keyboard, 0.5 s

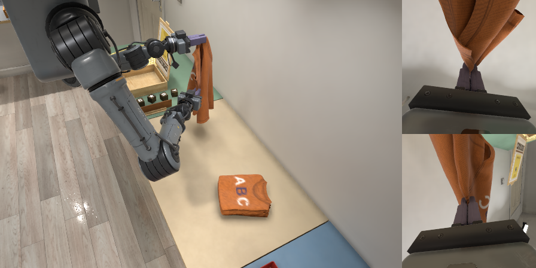R 15 747 1005, 32 18 93, -95 0 32, 6. L 30 526 1077, 92 -4 40, -40 0 92, 7. Base. Camera 1861, 3 71 70, 100 -5 0

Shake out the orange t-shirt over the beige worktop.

R> d5 r3 s3 k1 l1 L> d1 w3 k3 q1 x1
